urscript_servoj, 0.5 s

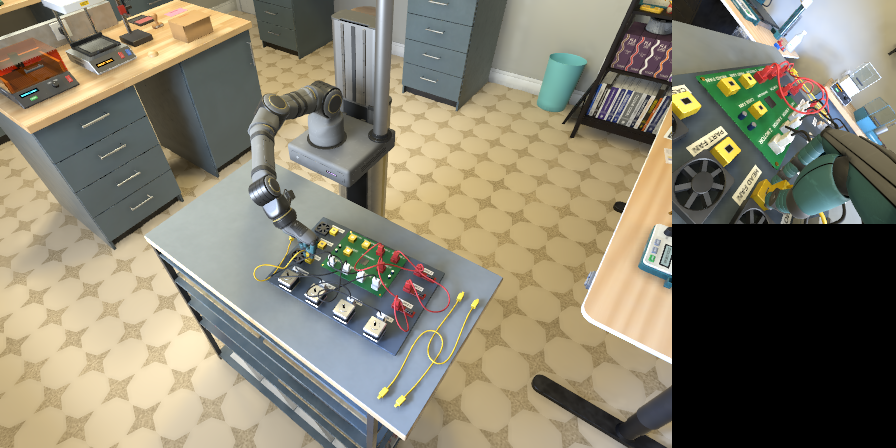R joints 4 69 63 58 -24 55 -63, 535 328 895, 4 6 -100, -8 100 5, 1, tips 10 29 105, 13 47 106, 6 37 53. Torso joints 507. Base. Camera 1007 849 1758, -51 -45 -73, -62 78 -5
servoj([0.0774, 1.1990, 1.1056, 1.0080, -0.4109, 0.9651, -1.0997])
rq_move(253)
set_thumb([0.010, 0.029, 0.105])
set_index([0.013, 0.047, 0.106])
set_middle([0.006, 0.037, 0.053])
set_torso([0.507])
set_base([0.000, 0.000, 0.0000])

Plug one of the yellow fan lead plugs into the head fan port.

servoj([0.0770, 1.2005, 1.1051, 1.0073, -0.4111, 0.9650, -1.1007])
rq_move(209)
set_thumb([0.013, 0.021, 0.104])
set_index([0.012, 0.059, 0.105])
set_middle([0.005, 0.037, 0.064])
